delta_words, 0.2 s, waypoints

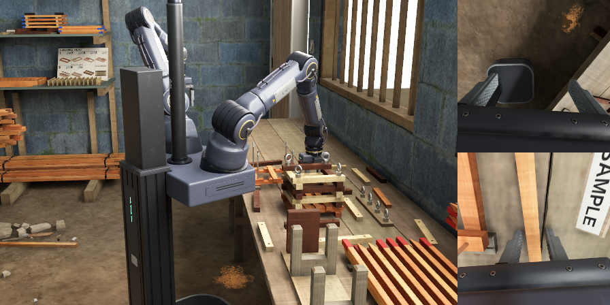R 334 656 1913, 0 100 0, 97 0 22, 36. L -226 389 2223, 1 100 0, 88 -1 48, 110. Base. Camera 670, 0 27 96, 100 1 0

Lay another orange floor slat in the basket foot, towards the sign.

R left 1 close 36 L right 0 tipaway 0 B500500500
